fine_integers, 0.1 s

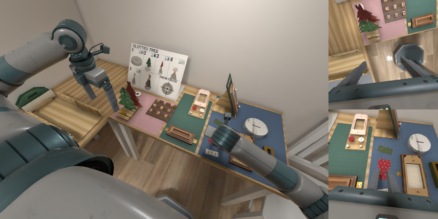R 554 -21 57, 56 0 -83, 0 -100 0, 24. L 325 461 262, 0 0 -100, 0 -100 0, 128. Base. Camera 121 42 669, 56 33 -76, 51 -86 0
55442,-2081,5739,-29988,-17,-9233,2437,32473,46073,26248,31399,1,-30,12800,0,0,0

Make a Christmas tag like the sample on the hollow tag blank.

55805,-2065,5348,-29985,-17,-9236,2437,32467,46081,26245,31409,2,-23,12800,-7,14,3
